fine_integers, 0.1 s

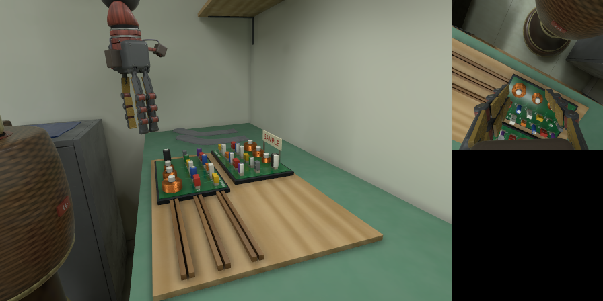R 408 9 213, 0 0 -100, -59 81 0, 70. Camera 511 -604 325, 16 94 -31, 98 -18 -4
40806,891,21263,-9720,29858,-38,7021

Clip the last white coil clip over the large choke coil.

done
